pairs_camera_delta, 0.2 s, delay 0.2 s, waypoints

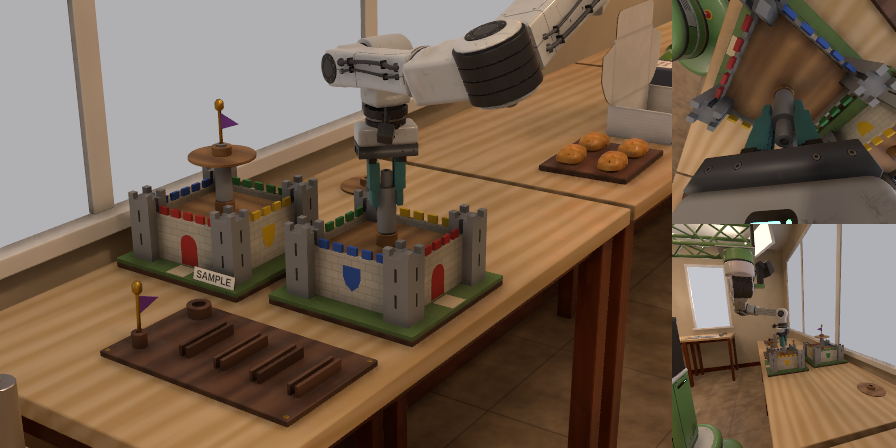R 81 -44 1800, 2 93 36, -99 7 -13, 29. Base. Camera 771, -2 -93 -35

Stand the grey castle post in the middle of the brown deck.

position x=-1 y=+1 z=+0 rotation rx=+0.0 ry=-0.5 rz=+0.0 grip=-10 | base forward=+0 left=+0 turn_left=+0.0
